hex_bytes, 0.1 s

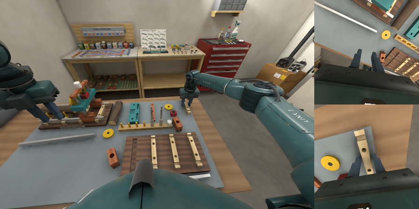R 194 477 520, 0 100 0, 100 0 8, 36. L -354 270 232, 0 100 0, 94 0 33, 30. Base. Camera 512, 0 67 74, 100 0 0

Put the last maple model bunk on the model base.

800800800800800800E9B800800800800800800BB2800800800
